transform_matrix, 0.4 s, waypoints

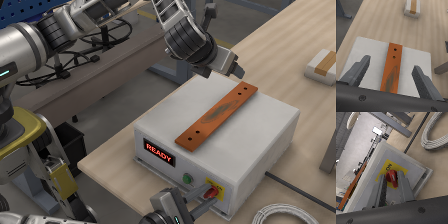R 608 153 78, 17 98 -9, 68 -18 -71, 22. L 495 359 256, 0 74 -67, 100 0 0, 80. Camera 849 -278 725, -48 59 -65, 77 63 0
right matrix: 0.717 0.675 0.175 0.608 -0.065 -0.185 0.981 0.153 0.694 -0.714 -0.088 0.078; gripper: 0.022
left matrix: -0.002 1.000 0.002 0.495 0.671 0.000 0.741 0.359 0.741 0.003 -0.671 0.256; gripper: 0.080

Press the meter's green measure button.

right matrix: 0.685 0.711 0.158 0.608 -0.044 -0.177 0.983 0.145 0.727 -0.681 -0.090 0.077
left matrix: -0.002 1.000 0.001 0.495 0.671 0.000 0.741 0.360 0.741 0.002 -0.671 0.255
